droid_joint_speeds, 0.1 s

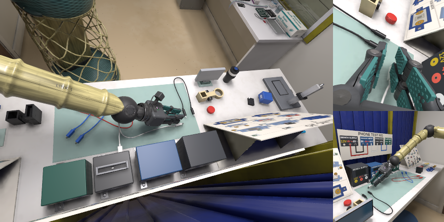R joints 106 38 47 93 -139 9 -136, 913 -80 850, 50 72 -47, 86 -45 22, 18. Torso joints 568. Base. Camera 980 -390 1426, -17 45 -88, 73 65 20

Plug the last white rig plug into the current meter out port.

[-0.67, 0.34, 0.89, 0.13, 0.15, -0.23, -0.99, 0.84, -0.016, 0.000, 0.000, 0.00]
